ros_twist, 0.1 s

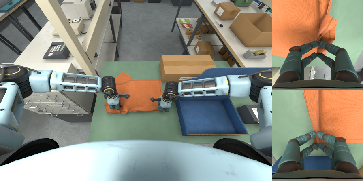R 359 -175 44, -3 0 -100, 100 0 -3, 0, tips 19 -10 129, 19 5 127, -19 8 129, -19 -8 128. L 363 128 80, -3 1 -100, -100 0 3, 0, tips 18 10 128, 19 -5 127, -19 -7 128, -19 7 128. Base. Head 0 60. Camera 120 0 690, 50 0 -87, 0 -100 0

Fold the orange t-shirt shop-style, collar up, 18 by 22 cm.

right_twist: {linear: {x: 0.021, y: -0.002, z: 0.005}, angular: {x: 0.00, y: 0.11, z: 0.00}}
right_gripper: {position: 0.000}
right_thumb: {thumb_x: 0.000, thumb_y: 0.000, thumb_z: 0.000}
right_index: {index_x: 0.000, index_y: 0.000, index_z: 0.000}
right_middle: {middle_x: 0.000, middle_y: 0.000, middle_z: 0.000}
right_ring: {ring_x: 0.000, ring_y: 0.000, ring_z: 0.000}
left_twist: {linear: {x: 0.057, y: -0.002, z: -0.013}, angular: {x: -0.09, y: 0.19, z: -0.09}}
left_gripper: {position: 0.000}
left_thumb: {thumb_x: 0.000, thumb_y: 0.000, thumb_z: 0.000}
left_index: {index_x: 0.000, index_y: 0.000, index_z: 0.000}
left_middle: {middle_x: 0.000, middle_y: 0.000, middle_z: 0.000}
left_ring: {ring_x: 0.000, ring_y: 0.000, ring_z: 0.000}
cmd_vel: {linear: {x: 0.000, y: 0.000}, angular: {z: 0.00}}
head: {pan: 0.00, tilt: 0.00}
